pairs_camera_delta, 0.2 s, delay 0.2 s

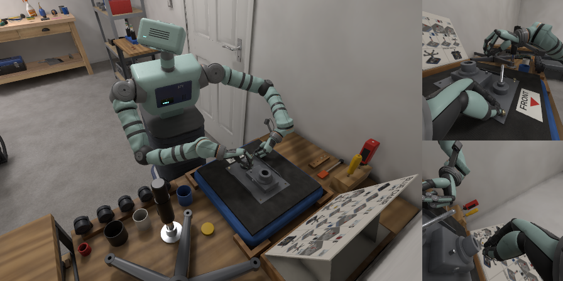R 158 104 921, 64 74 20, 73 -51 -44, 0, tips 13 32 105, 18 43 106, 4 44 105. L 211 68 1083, -71 48 51, 13 -62 77, 0, tips 13 -34 105, 15 -43 105, 5 -37 58. Base. Camera 839, -3 -77 -64

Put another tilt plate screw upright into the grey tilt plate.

R: position x=+0 y=+0 z=+0 grip=+1 thumb thumb_x=+0 thumb_y=+10 thumb_z=-3 index index_x=-1 index_y=-6 index_z=-2 middle middle_x=+0 middle_y=-3 middle_z=-2 | L: position x=-1 y=-11 z=-7 rotation rx=+1.6 ry=+1.5 rz=-13.2 grip=+9 thumb thumb_x=+0 thumb_y=+10 thumb_z=+0 index index_x=-2 index_y=-11 index_z=+0 middle middle_x=+0 middle_y=+0 middle_z=+4 | base forward=+0 left=+0 turn_left=+0.0
